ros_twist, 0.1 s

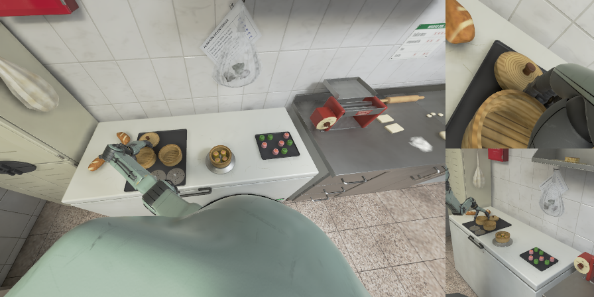R 305 694 55, 0 0 -100, 92 39 0, 115, tips 19 -25 143, 28 133 146, 5 131 148, -16 129 144. Base. Head 26 56. Camera 94 31 847, 50 25 -83, 44 -90 0

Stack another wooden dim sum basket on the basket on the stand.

twist: {linear: {x: 0.000, y: 0.000, z: 0.000}, angular: {x: 0.00, y: 0.00, z: 0.00}}
gripper: {position: 0.115}
thumb: {thumb_x: -0.006, thumb_y: 0.061, thumb_z: 0.032}
index: {index_x: 0.001, index_y: -0.031, index_z: 0.006}
middle: {middle_x: 0.010, middle_y: -0.007, middle_z: -0.004}
ring: {ring_x: 0.000, ring_y: 0.000, ring_z: 0.000}
cmd_vel: {linear: {x: 0.000, y: 0.000}, angular: {z: 0.00}}
head: {pan: 0.00, tilt: 0.00}
